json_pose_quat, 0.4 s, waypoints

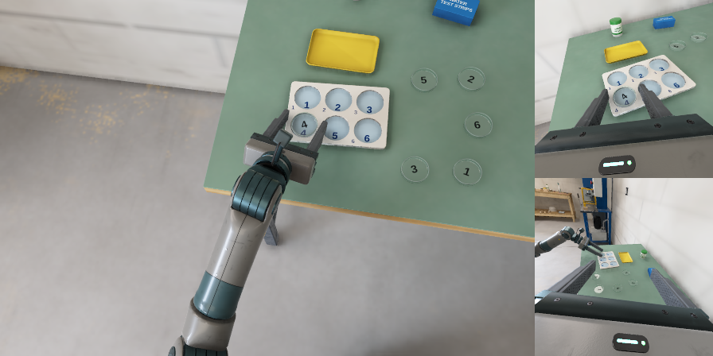R 681 -270 311, 41 84 -36, 89 -45 -2, 128. L 735 242 32, 79 -25 -56, -30 -95 0, 72. Camera 279 192 989, 33 11 -94, 7 -99 -10
{"right": {"position": [0.681, -0.270, 0.311], "rotation": [0.307, -0.704, -0.427, -0.478], "gripper": 0.128}, "left": {"position": [0.735, 0.242, 0.032], "rotation": [0.073, 0.872, -0.134, 0.464], "gripper": 0.072}}

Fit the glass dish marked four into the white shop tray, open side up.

{"right": {"rotation": [0.306, -0.704, -0.427, -0.478]}, "left": {"position": [0.711, 0.251, 0.085]}}
